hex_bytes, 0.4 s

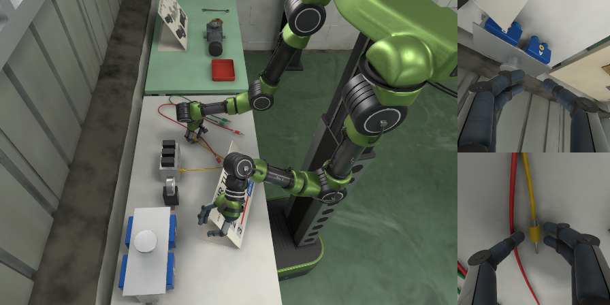R -126 1189 1004, -6 100 -3, -65 -6 -76, 27, tips 0 -22 145, 12 22 146, -12 22 146. L -32 918 405, -57 79 -23, 53 13 -84, 27, tips 0 22 146, 12 -21 147, -12 -21 147. Base. Camera 2057, 3 79 61, 100 -4 0

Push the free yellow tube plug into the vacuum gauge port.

8158027FA800800800C7A800800800800800800800800800800800800800800800C86800800800800800800800800800800800800
